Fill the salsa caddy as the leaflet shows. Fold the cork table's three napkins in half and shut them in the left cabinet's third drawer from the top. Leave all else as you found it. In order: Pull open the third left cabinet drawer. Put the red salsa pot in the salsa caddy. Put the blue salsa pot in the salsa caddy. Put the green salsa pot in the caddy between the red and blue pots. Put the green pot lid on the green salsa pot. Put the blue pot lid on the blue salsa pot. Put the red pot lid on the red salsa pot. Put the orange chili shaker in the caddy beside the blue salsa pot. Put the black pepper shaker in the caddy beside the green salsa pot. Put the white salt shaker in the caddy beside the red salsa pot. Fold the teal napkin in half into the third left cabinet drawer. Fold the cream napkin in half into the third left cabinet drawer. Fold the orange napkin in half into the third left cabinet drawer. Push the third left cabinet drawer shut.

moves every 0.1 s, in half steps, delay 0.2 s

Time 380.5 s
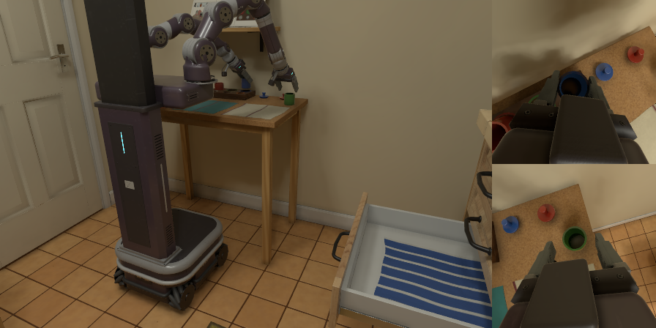C522 R555576676534577555585501447079e504474621 L504576738557577530547500412054e426497678

R510528522 L494506492
R510530522 L494506492
R508522516 L495504494
R505514511 L495502494
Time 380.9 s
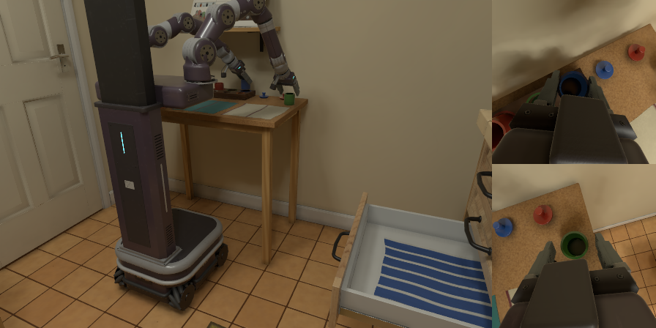C522 R558582680534577555585500447079e507480624 L503577736557577530547500412054e426497678

hold
R498500501
hold
hold
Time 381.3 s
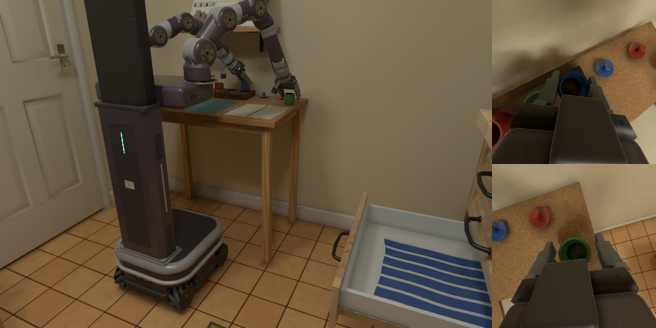C522 R559586683534577555585500447079e509484627 L503578736557577530547500412054e427496678

L497500499
L497502499
L497506499
L497508499
L497508499
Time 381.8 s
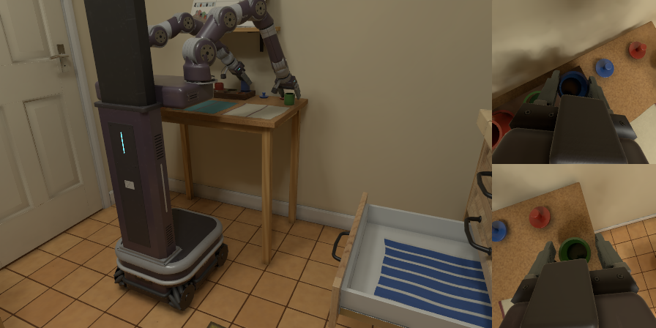C522 R559586683534577555585500447079e509485627 L503579736557577530547500412054e427497678

L496506497
L496504497
L497506499
L497506499
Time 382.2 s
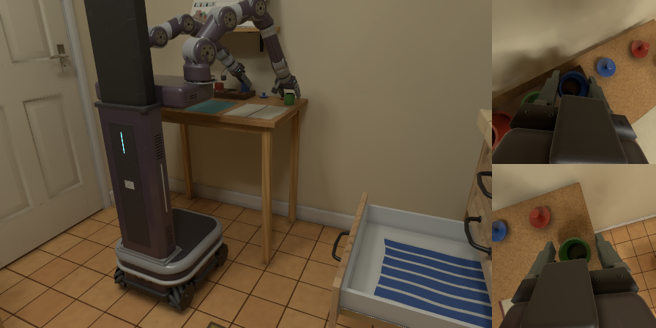C522 R559586683534577555585500447079e509485627 L503581736557577530547500412054e427498678

L496506500
L496506500
L496508497
L496508497
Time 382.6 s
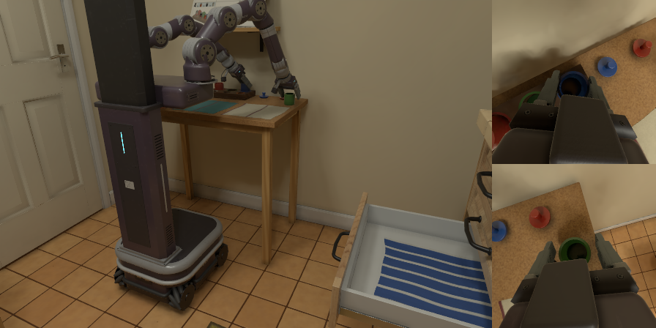C522 R559586683534577555585500447079e509484627 L503583736557577530547500412054e427499678

L496508497
L497506499
L497506499
L497508499
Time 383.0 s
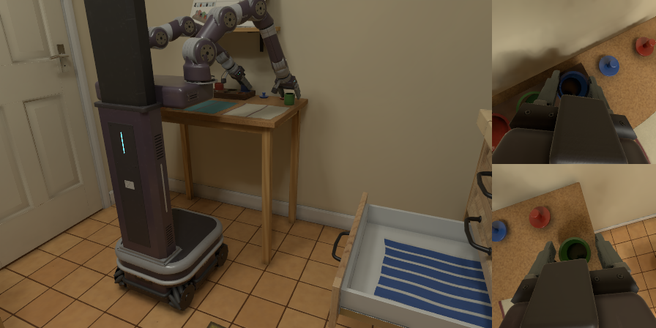C522 R559586683534577555585500447079e509485627 L503585736557577530547500412054e428501679

L497498499
hold
hold
hold
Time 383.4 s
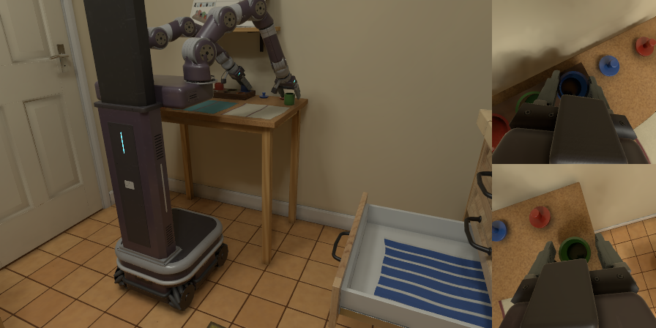C522 R559586683534577555585500447079e509485627 L503585736557577530547500412054e428501679

hold
hold
R497498499500500500494 L496498497500500500516
hold
hold
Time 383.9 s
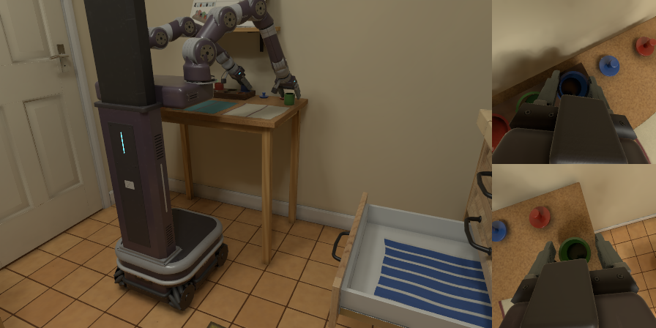C522 R559586683534577555585500447079e509485627 L503585736557577530547500412054e428501679

R497496499500500500494
hold
R497498499500500500494
hold
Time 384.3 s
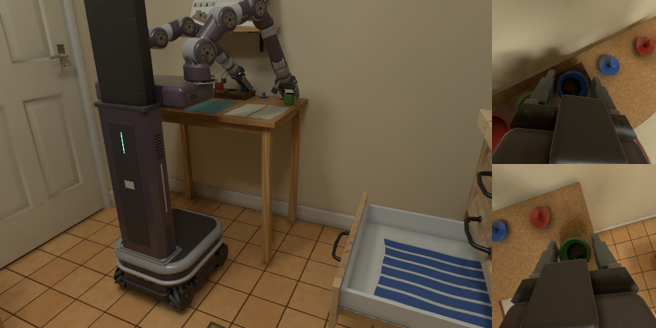C522 R559586683534577555585500447067e509484627 L503585736557577530547500412070e428501679

R497498499500500500494
hold
R497496499501500497494
hold
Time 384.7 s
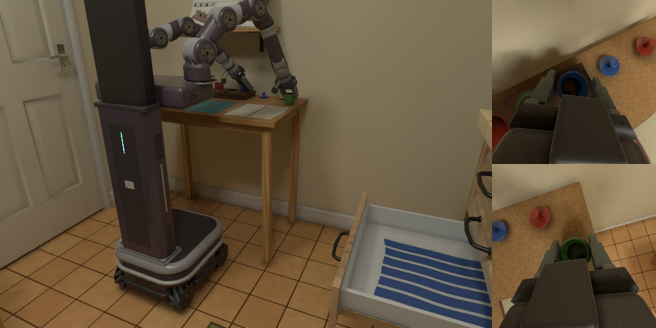C522 R559586683534577555585500447056e509484627 L503585736557577530547500412070e428501679

R497498499500500500500
hold
hold
R497482499 L491482495
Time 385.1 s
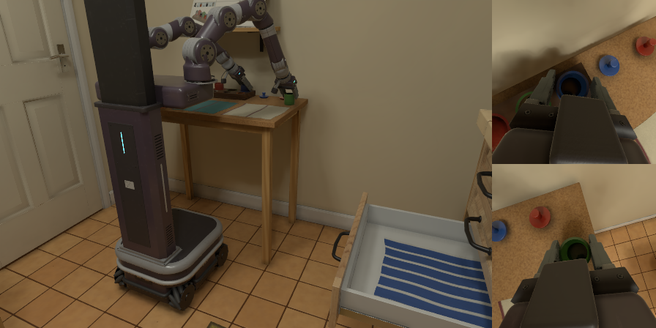C522 R559586683534576555585500447056e509485627 L503585736557577530547500412070e428501679

R496466500500498500500 L482464491
R487450504500494500500 L470448484
R475448508500490500500 L458444478500500500497
R458458514500488500500 L444454476499496498500
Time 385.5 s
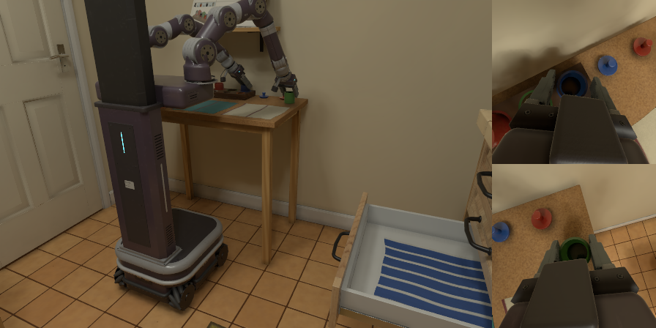C522 R559583683534577555585500448056e508482626 L502582735557577530547500412070e427497678

R443476521500488500500 L430472476499492498500
R434486525500488500500 L422484476498490501500
R433490526500490500500 L418490478499490503496
R433494526500490500500 L416494479498490501500
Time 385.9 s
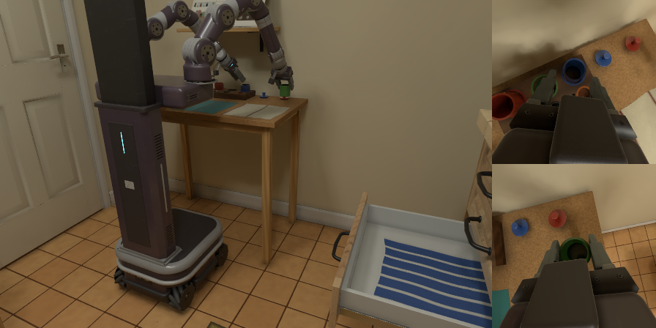C522 R552575686529577557589500454056e503475625 L491572731557576532549500413067e420483675

R433494526500488500500 L416496479500492500497
R434494528502486499500 L416498483500492500500
R434494528500486500500 L417500485498490501500
R434494530500486500500 L419502488498482501500
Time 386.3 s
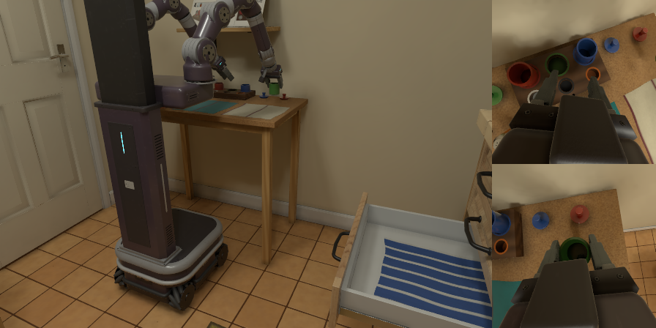C522 R538574692525577559592500461056e496473628 L475570727554576536555500417060e412474671

R435496531501486502500 L419502493500476500500
R435496531501484502500 L418502496501474502500
R437494531500484500500 L420502496499472503500e466496476
R438496532500484500500e486500511 L424504499498472501500e468500475
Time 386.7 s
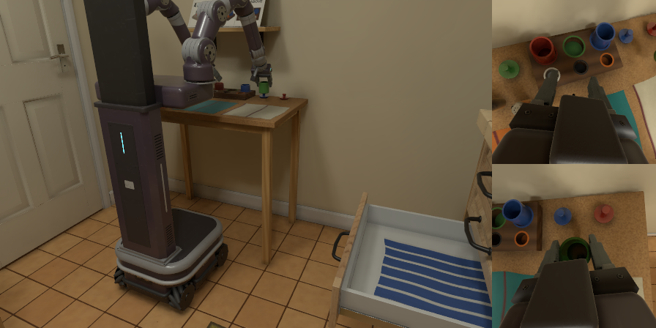C522 R524573699519577561596500471056e490472631 L458570725550576542565499424060e402472666

R439496534500486500500 L431506505500472500500
R437496535500486500500 L443504510500472500500
R439494534502484499500 L453500514500472500500
R439498534503484501500 L462500518498474501500
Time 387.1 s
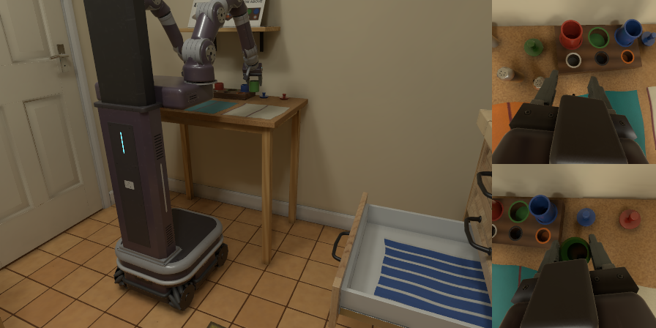C522 R511573706512577563598500482056e485472635 L442571725541576550578499438060e395472660

R440498536501484502500 L469502524500472500500
R441498538500486500500 L476502529500472500500
R443498539500486500500 L479502530501472502500
R447500541500488500500 L484502532500472500500
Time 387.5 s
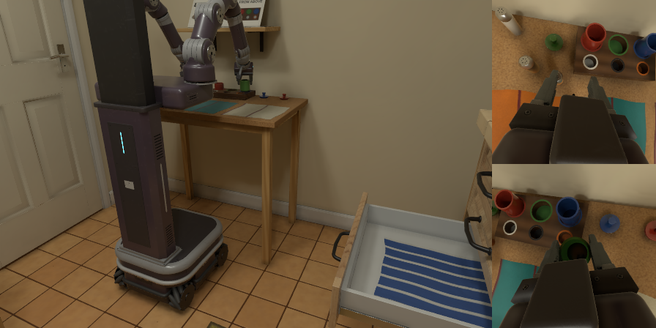C522 R499572714505577564600500493056e480473639 L434572729530576557589499455060e394473659

R450498544500490500500 L489502532500472500497
R455498549501490502500 L493504537500472500500
R459500553501488502500 L495508540500472500494
R468502558500490500500 L501516548500472500494
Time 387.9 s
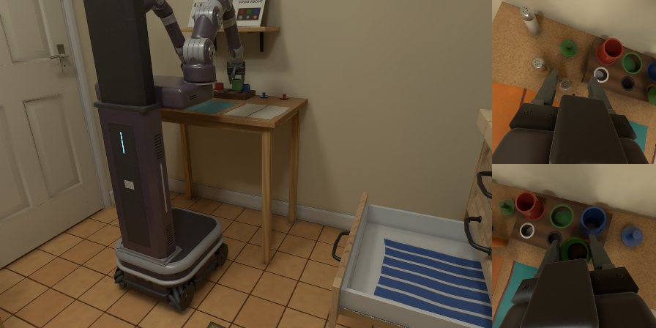C522 R487573724500577564600500501056e475475644 L431572736518577562596499473060e399471666

R476502561500494500500 L509522556502474499494
R486504562502496499500 L516528561502476499494
R495504563 L518530560502476499494
R502504550500498500500 L515526548500482500495
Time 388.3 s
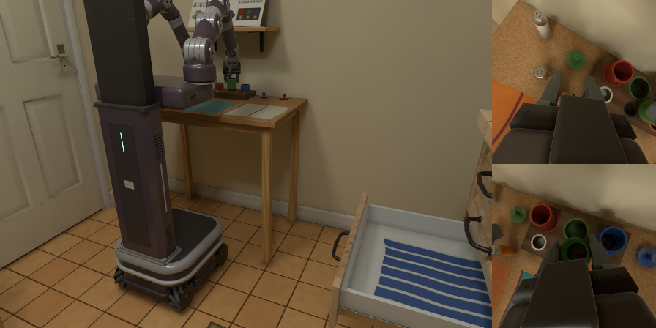C522 R480573736495577563600500508056e472481650 L432576747505577564600500493048e405476675

R505502533 L511516532502488499500
R504498513 L507506514502494499500
L504500503
hold
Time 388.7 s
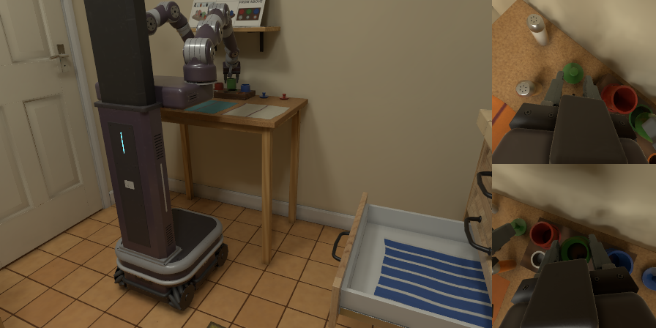C522 R480575747494577563600500510056e472489655 L434582757496577564600500507040e411485682

hold
hold
hold
hold
R500498496 L501496497
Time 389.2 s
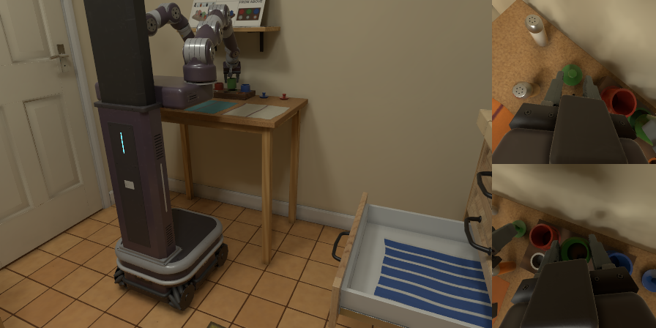C522 R480575748494577564600500510056e472490655 L435583758496577564600500507040e411486682

hold
R501498497
hold
hold
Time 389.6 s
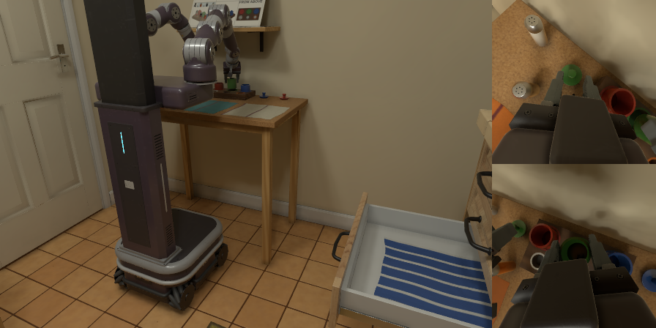C522 R480575748494577564600500510056e472490655 L435582758496577564600500507040e411486682

R499500498
R499502498
R500504500
R503506501
R502506499
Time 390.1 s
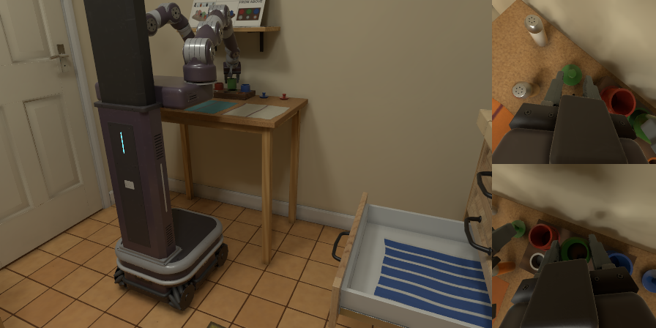C522 R480575748494577564600500510056e472490656 L435582758496577564600500507040e411486682

R499506498
R499506498
R499508498
R501508497
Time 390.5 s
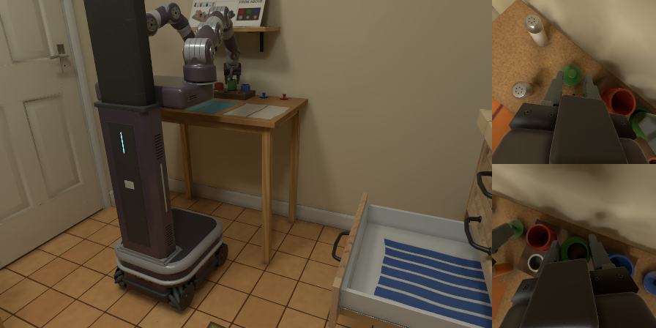C522 R481577749494577564600500510056e472492656 L435582758496577564600500507040e411486682

R500508496
R500508496
R498508496
R499508498
